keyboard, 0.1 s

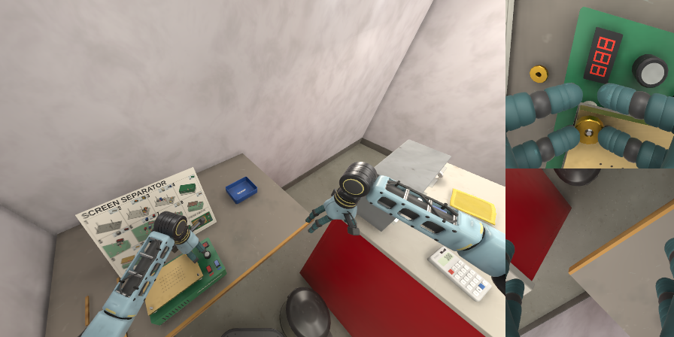R 257 521 283, 0 100 0, -100 0 0, 112, tips 19 -66 131, 19 66 131, -19 66 131, -19 -66 131. L -230 676 264, 4 100 7, 77 2 -64, 9, tips 18 13 109, 19 -12 109, -19 -15 109, -19 14 109. Base. Head 0 43. Camera 776, 0 68 73, 100 0 0

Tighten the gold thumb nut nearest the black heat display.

L> d1 s3 e11
